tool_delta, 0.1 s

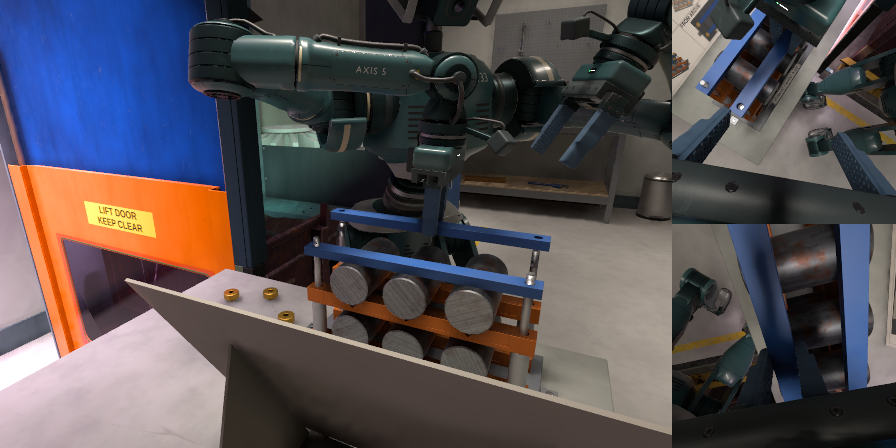R 142 198 587, -5 100 3, -48 0 -88, 25. L 308 90 582, -49 87 7, 14 -1 99, 110. Base. Camera 417, -1 31 95, 100 2 0

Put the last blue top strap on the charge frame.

R499500502500500500475 L500500500
